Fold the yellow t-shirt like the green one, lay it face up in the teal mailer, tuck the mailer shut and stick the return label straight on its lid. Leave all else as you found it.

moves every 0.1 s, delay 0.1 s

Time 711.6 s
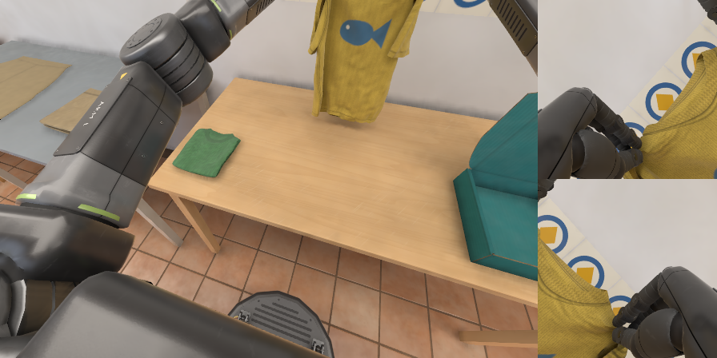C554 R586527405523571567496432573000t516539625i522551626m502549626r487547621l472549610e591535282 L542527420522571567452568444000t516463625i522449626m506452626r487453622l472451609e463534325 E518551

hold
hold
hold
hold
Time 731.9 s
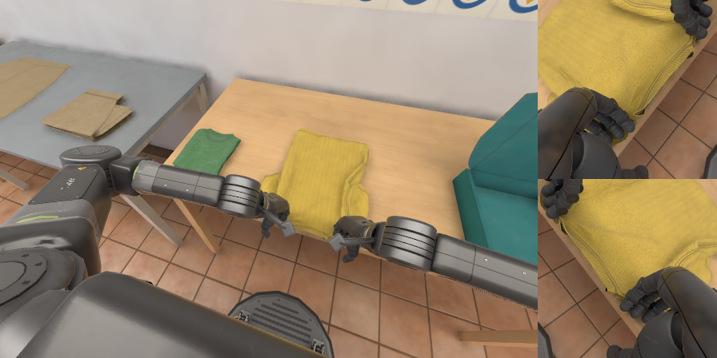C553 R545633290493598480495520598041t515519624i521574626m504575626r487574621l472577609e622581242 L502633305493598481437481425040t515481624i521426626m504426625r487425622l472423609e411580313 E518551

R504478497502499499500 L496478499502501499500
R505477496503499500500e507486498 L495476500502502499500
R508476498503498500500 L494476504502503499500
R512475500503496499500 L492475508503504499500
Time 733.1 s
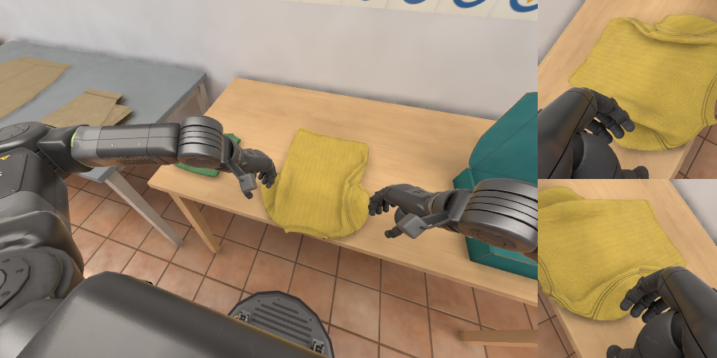C553 R566608298498600494477505597042t515519625i521575626m504575626r487575621l472577609e633563226 L491608324498600494423495437041t515481624i521425626m504425625r487424622l472423609e394562307 E518551

R521495516503492499500 L492495525503507499500
R520496516503493500500 L493496524503507499500
R518498514503495500500 L495498522502506499500
R514499511502496499500 L496498518502505499500
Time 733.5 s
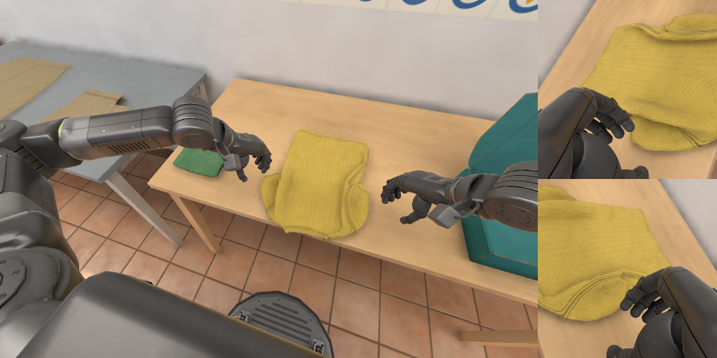C553 R575607306500600499467501594042t515519624i521575626m504575626r487575621l472577609e634561223 L488607335499600498417498445041t515481624i521425626m504425625r487424622l472423609e391561305 E518551

R508499506501497499500 L498499510
L499499503
R500499500
hold
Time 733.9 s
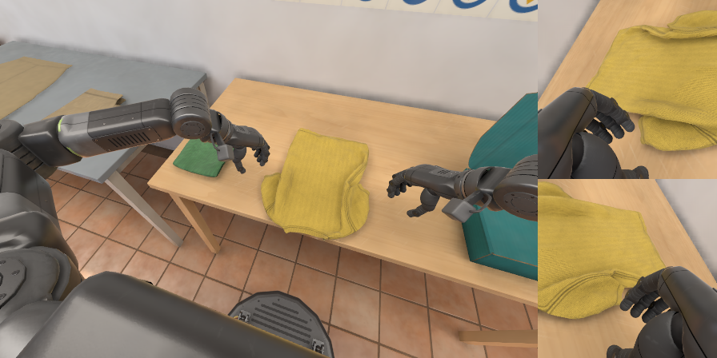C553 R578607308500600500464500593042t515519624i521575626m504575626r487575621l472577609e634561223 L488607338500600500415500448041t515481624i521425626m504425625r487424622l472423609e391560305 E518551

Rt500503500i500497500m500497500r500497500l500497500 L500499500500501500500t500497500i500503500m500502500r500503500l500503500
R499501504500497500500t501505499m500498499 L502501503500503500500t500496499m500501500
R498502509500493500500t500502500m500498500r500498500 L504502506500505500500t500489498i500506499m500502500
R497503512500490501500m500499500 L505505508500507500500t500499500i500502500m500500501
R497505513500488500500m500499500 L506506510500508500500t500495500i500504500m500502500
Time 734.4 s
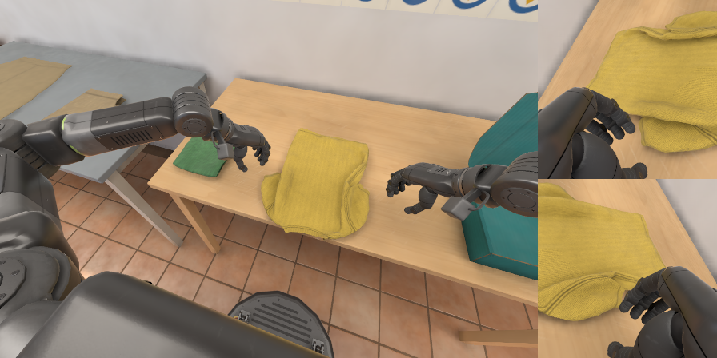C553 R577607311500600500458500591036t515522624i521572626m504573625r487573621l472575609e633562226 L489608340500600500412499452031t515474623i521430625m504427625r487427622l472425609e393561306 E518551

R497507514500487500500 L507508510500510500500t500504501i500498500
R497509515500486500500e496503516 L508510509500511500500
R496512515500486500500e495504517 L507512509500511500500
R496513514501485500500 L507514509501511499500
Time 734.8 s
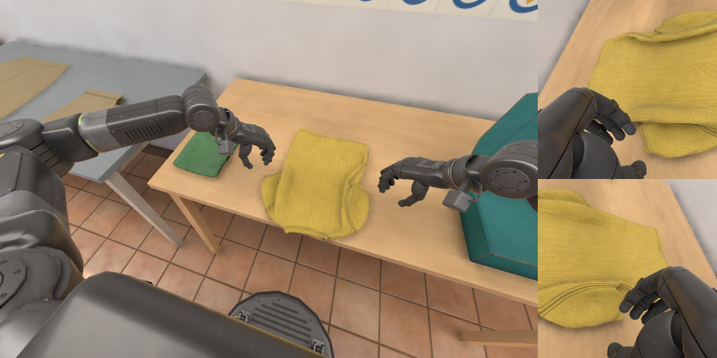C553 R576611317500600500441500581036t515522624i521572626m504572625r487573621l472575609e631563233 L492612344499600499406499465034t515477624i521429625m504428625r487427622l472426609e397563309 E518551

R496515513501484501500 L506515508501512499500
R496516512500485500500 L506516506500512500500
R495517510500485500500 L506516504500511500500
R495517509500485500500 L505516503500510500500
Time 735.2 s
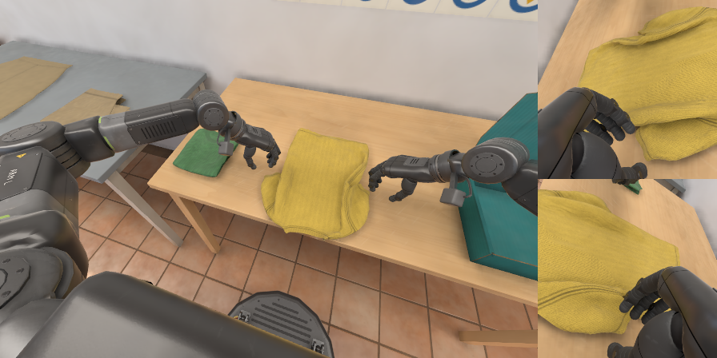C553 R574618322500600500425500566036t515522624i521572626m504572625r487573621l472575609e628568240 L495618348500600500402500482035t515478624i521428625m504428625r487427622l472426609e402567312 E518551

R496517507500486500500 L505516502501509500500e509505505
R496517506501488500500 L504516501501508500500
R497516504501490500500 L504515501500506500500
R498514503500492500500 L502514500500505500500
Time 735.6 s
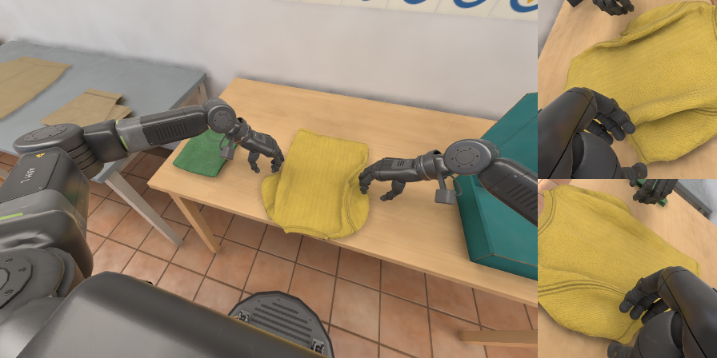C554 R572625325499600500414499550036t515522624i521572626m504572625r487573621l472575609e624572245 L497625349500600500400500495035t515478624i521428625m504428625r487427622l472426609e405570313 E518551

R498509501500495500500 L501508499
hold
hold
L500499499
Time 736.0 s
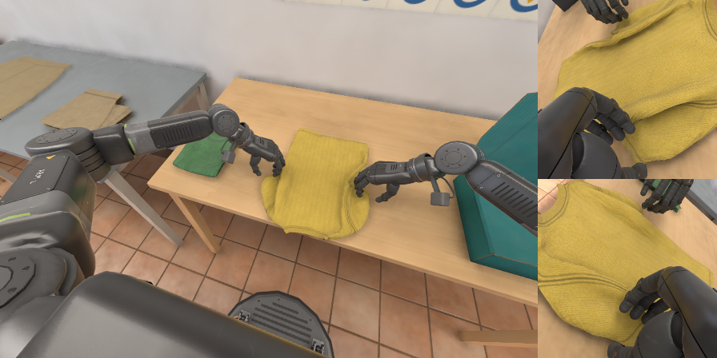C554 R572629326499600500411499545036t515522624i521572626m504572625r487573621l472575609e623574247 L497629349500600500400500498035t515478624i521428625m504428625r487427622l472426609e406571313 E518551

hold
hold
R500502500 L500503500
R500506499 L500506499
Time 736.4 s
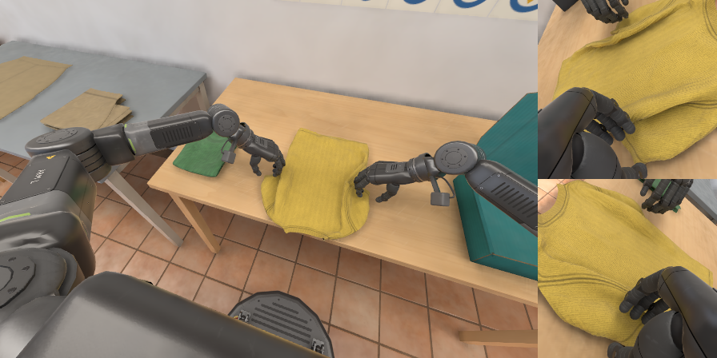C554 R572629326499600500411499545036t515522624i521572626m504572625r487573621l472575609e623574247 L497629349500600500400500498035t515478624i521428625m504428625r487427622l472426609e406571313 E518551

R500509499500500499500 L500510499
R501510499 L500511499
R500510499 L501510499
R500508499 L501507499
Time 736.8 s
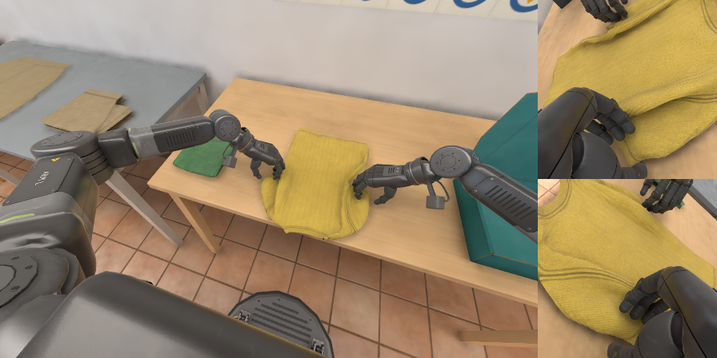C554 R572633326500600500411500545036t515522624i521572626m504572625r487573621l472575609e622576247 L497634349500600500400500498035t515478624i521428625m504428625r487427622l472426609e407573313 E518551

R500504499 L500504499
hold
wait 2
R500500499 L500500499
hold
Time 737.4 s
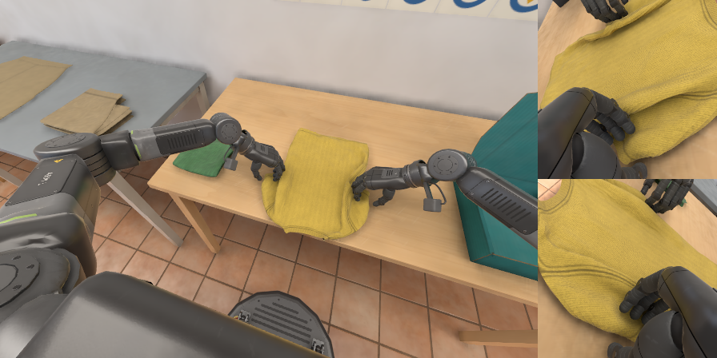C554 R572635326500600500411500545036t515522624i521572626m504572625r487573621l472575609e622576247 L497635349500600500400500498035t515478624i521428625m504428625r487427622l472426609e407574313 E518551

R500501499 L500501499
R500502499 L500501500
R500502499 L500501500
R500502500 L500501499
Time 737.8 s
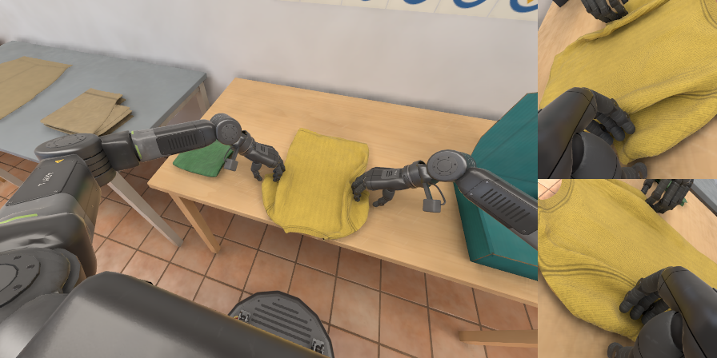C553 R572635326500600500411500545036t515522624i521572626m504572625r487573621l472575609e622577247 L497636349500600500400500498034t515478624i521428625m504428625r487427622l472426609e407574313 E518551

Lm500499501
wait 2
L500502499i500499501
Rm500500501
L499501499
Lm500498501
hold
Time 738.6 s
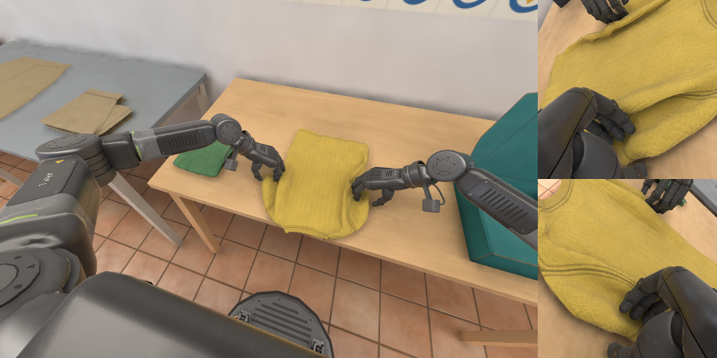C553 R572636327500600500411500545035t515521625i521572625m504572625r487573621l472575609e622577247 L498636349500600500400500498034t515478624i521428626m504428625r487427622l472426609e407574313 E518551

Rm500501500
Ri499501500
hold
Rt500505500i500495500m500495500r500495500l500495500 L500502499t500495500i500506500m500505500r500505500l500506500
R500502499 L501502499
R499502500t500505500m500495500r500495500l500495500 L502501499i500507500m500505500r500505500l500505500
R498502500t500505500i500495500m500495500r500495500l500495500 L501501500t500496500i500507499m500505500r500505500l500505500
Rt500505500i500495500m500495500r500495500l500495500 L501501500t500496500i500507499m500505500r500505500l500505500
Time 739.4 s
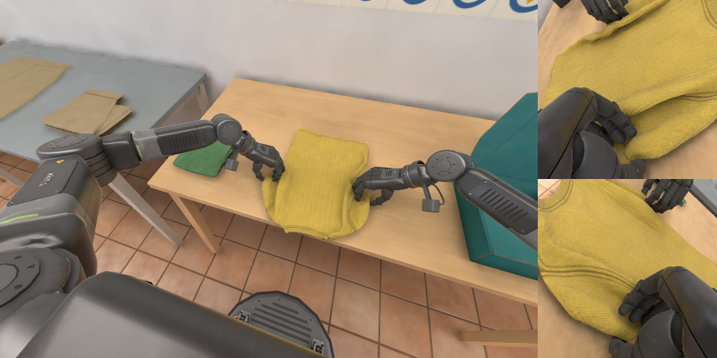C553 R572636327500600500411500545025t515527625i521567625m504566625r487567621l472569609e622577248 L498636349501600500400501498024t515473624i521435626m504434625r487433622l472432609e408574314 E518551

R499501499t500505500i500495500m500495500r500495500l500495500 L501501499t500496500i500506500m500505500r500505500l500505500
R499502499t500504500i500495500m500495500r500495500l500495500 L501501499t500496500i500505500m500505500r500505500l500505500
R498502499t500505500i500495500m500495500r500495500l500495500 L501501499t500496500i500505500m500504500r500505500l500505500
R498502499t500505500i500495500m500495500r500495500l501495500 L501502499t499496500i500506500m500504500r500505500l500505500
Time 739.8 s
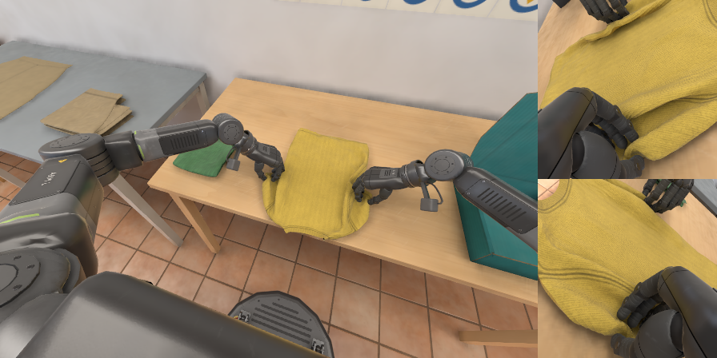C553 R571636327500600500411500545013t515533625i521561625m504560625r487560621l472562609e621577248 L499636349500600500400500498012t516468624i521442626m504441625r487439622l472439609e409575314 E518551

R498502499t500505500i500495500m500495500r500495500l501495500 L501502499t499496500i500505500m500504500r500505500l501505500
R498502500t500505500i500495500m500495500r500495500l500495500 L501502499t500495500i500506500m500504501r500505500l501505500
Rt500505500i500495500m500495500r500495500l500495500 L501502499t500495500i500506499m500504500r500505500l500505500
R499502499t500506500i500494500m500495500r500495500l500495500 L501502499t500494500i500507498m500505500r500506500l500505500
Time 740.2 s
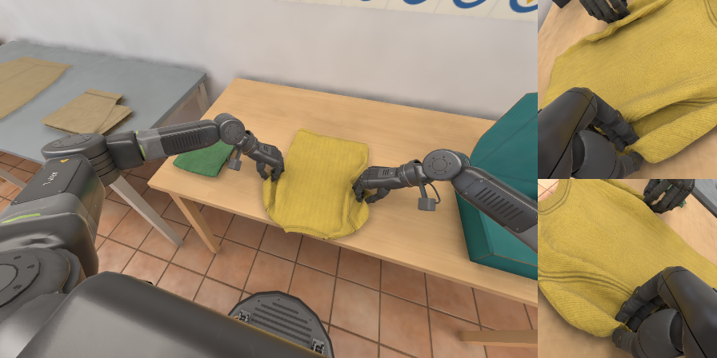C553 R570636328500600500411500545001t515538625i521555626m504554625r487554622l472556609e621577249 L500636349500600500400500498003t515464625i521447626m504446625r487446622l473445609e409575314 E518551

R499502499t500507499i500494499m500495500r500495500l500495500 L501502499t500493499m500505500r500506500l500505500
R499502499i500493498m500494500r500495500l500496500 Lt500497499i500502499m500505500
Rt501516494i499491497m500496498 Lt500493498m500501499
Rt502528488i498485494m501494496 Lt501481494i499508497m500503498
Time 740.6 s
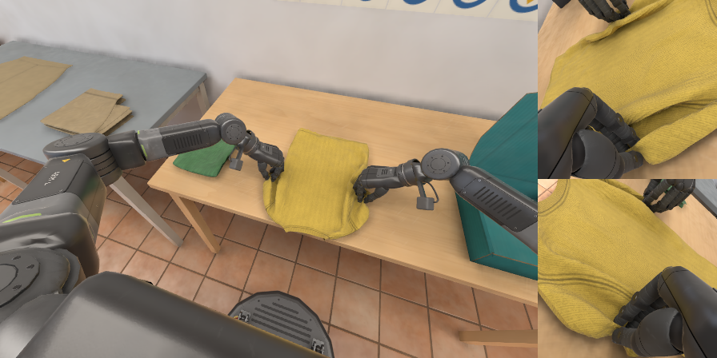C553 R570635328500600500411500545000t515538626i521552626m504550626r487548622l472550609e621577249 L501636349500600500400500498000t515465626i521449626m504450626r487452622l472451609e410575314 E518551

Rt504537482i498480491m501492494 L500501499t503470488i498514494m500505496
R500501499 Lt504464483i498519492m501508496
L500502499
R500502499m501492496 Li499520491
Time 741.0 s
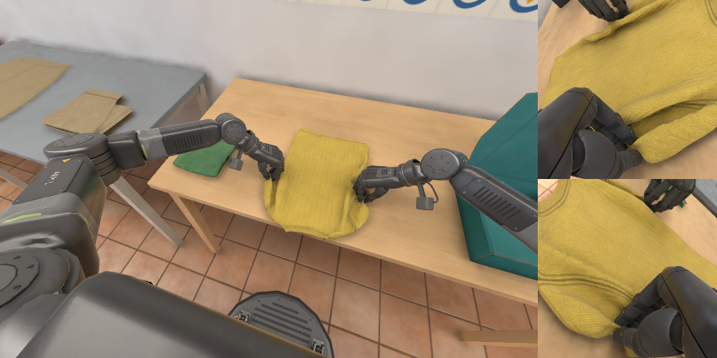C553 R570635328500600500411500545000t515539626i520552626m504549625r487547622l472549609e621577249 L501636349500600500400500498000t514463625i520448626m504450625r487452622l472451609e410575314 E518551

Lt505464483
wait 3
R502498496 L497498498
R504494494 L495494497
R506490493500501500500 L493489497m500508496
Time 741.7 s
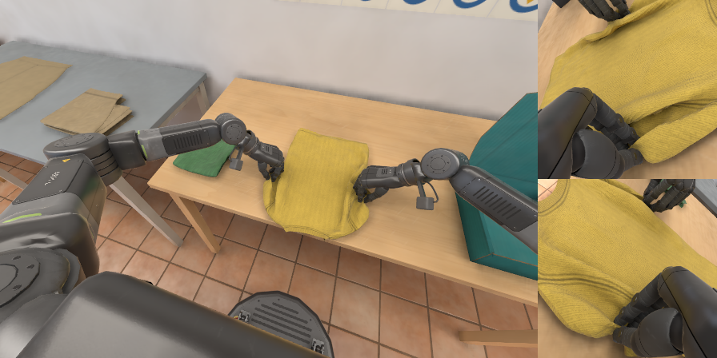C554 R570635327500600500411500545000t515539626i521552626m504549625r487547622l472549609e621576248 L500635349500600500400500498000t515462625i522448626m505450625r487452622l472451609e409574314 E518551

R506487492 L492486497
R507486492500501500500 L491486498
R507486492500501500500 L492486497
R507488494500501500500 L493488498
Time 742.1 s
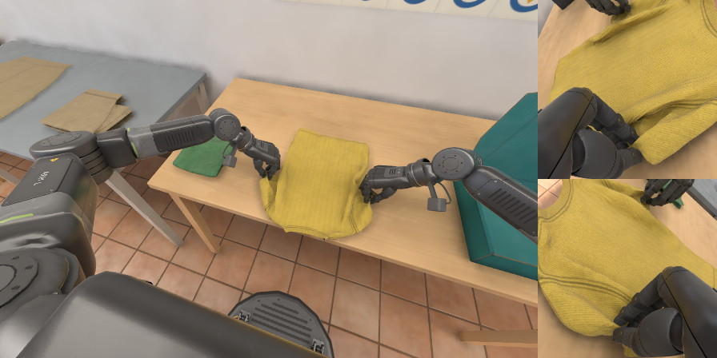C553 R573630324500600500411500546000t515539626i521552626m504549625r487547622l472549609e624574244 L497630348500600500400500498000t515461625i522448626m505450625r487452622l472451609e405572313 E518551

R505490495500501500500 L495490498
R503494496 L497494499499500500500
hold
hold
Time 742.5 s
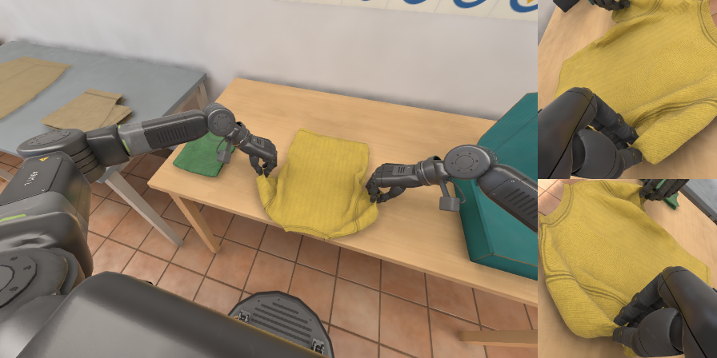C553 R575627323500600500412500547000t515539626i521552626m504549625r487547622l472549609e625573242 L495627348500600500400500498000t515461625i522448626m505450625r487452622l472451609e404571312 E518551

hold
hold
R502500497 L497499498500502500500
R505500494500499500500 L494499498501503500500
R507500491 L490500498501504500500
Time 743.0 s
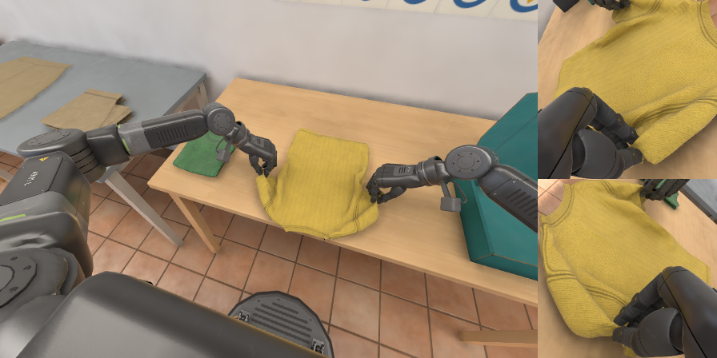C554 R575627322500600500412500547000t515539626i521552626m504549625r487547622l472549609e626573241 L494627348500600499400500499000t515461625i522448626m505450625r487452622l472451609e403571312 E518551

R508500489500498500500 L489501498500505500500
R510500489500498500500 L489501498500506500500
R510500489500498500500 L488500498500506500500
R510501489500498500500 L488500497500505500500
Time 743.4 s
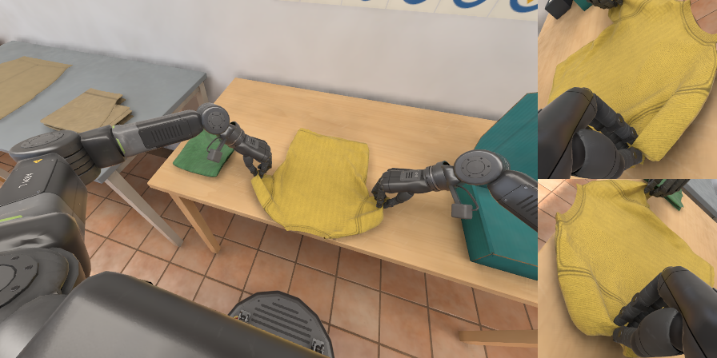C553 R579628318500600500411500545000t515539626i521552626m504549625r487547622l472549609e628572237 L490628347500600500400500507000t515461625i522448626m505450625r487452622l472451609e401570310 E518551

R509501489500498500500 L489500497500505500500
R508500490500498500500 L491500497500505500500
R507500492 L492500498500504500500
R504500495500499500500 L495500499
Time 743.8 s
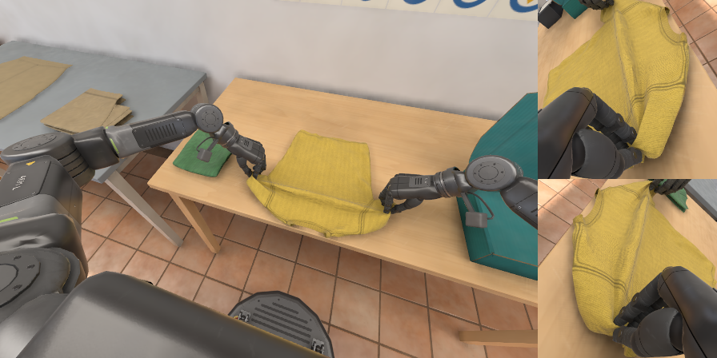C553 R583628314500600500409500542000t515539625i521552626m504549625r487547622l472549609e629572234 L485628346500600500401500514000t516461625i522448626m505450625r487452622l472451609e399570309 E518551

hold
hold
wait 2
R499501498 L499501498500501501500
R499503498 L499503497
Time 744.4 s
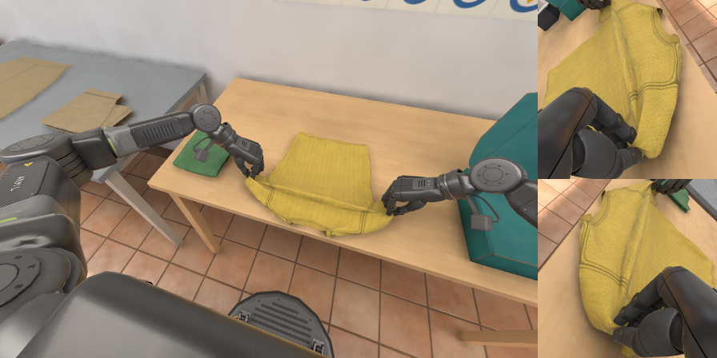C553 R583629313500600500409500542000t515539625i521552626m504549625r487547622l472549609e629572233 L485628346500600500401500515000t516461625i522447626m505450625r487452622l472451609e399570309 E518551

R499505496 L499505496501502500500
R499505496 L498506495
R499506495 L498507495500502500500
R498506496 L499506495
